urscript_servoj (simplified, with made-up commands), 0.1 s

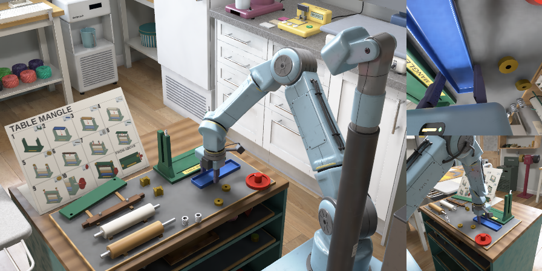R joints 21 43 33 109 -48 45 -69, 548 21 29, 0 0 -100, -100 -3 0, 53. Torso joints 510. Base. Camera -482 853 1005, 68 -52 -52, -61 -79 -2
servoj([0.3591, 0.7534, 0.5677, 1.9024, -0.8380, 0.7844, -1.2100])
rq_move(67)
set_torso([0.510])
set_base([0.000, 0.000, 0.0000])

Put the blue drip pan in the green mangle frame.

servoj([0.3622, 0.7473, 0.5722, 1.9017, -0.8346, 0.7921, -1.2164])
rq_move(79)
